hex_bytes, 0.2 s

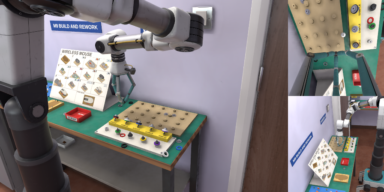R -119 457 997, 1 100 9, -94 4 -33, 9, tips 0 -11 199, 10 6 199, -9 6 199. Camera 545, -2 40 92, 100 5 0

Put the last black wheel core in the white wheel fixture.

9AC9C07C97F98477FEFFF800800800800800800800800800
